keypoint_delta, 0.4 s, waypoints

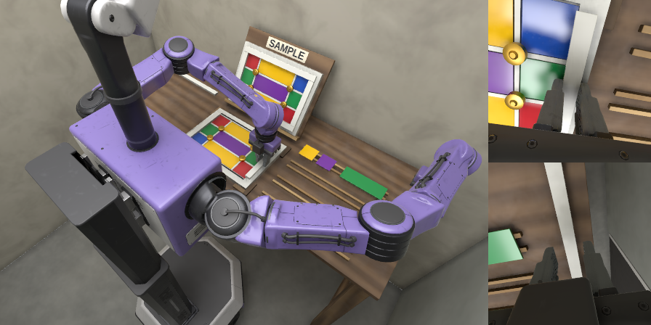R 523 755 443, 0 100 0, 77 0 -64, 35. L 68 780 624, -1 100 1, 78 1 -63, 19. Base. Camera 819, 0 79 62, 100 0 0

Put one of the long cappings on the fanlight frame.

R496543496500500499500500499 L496504505485499512515500487 B500500500
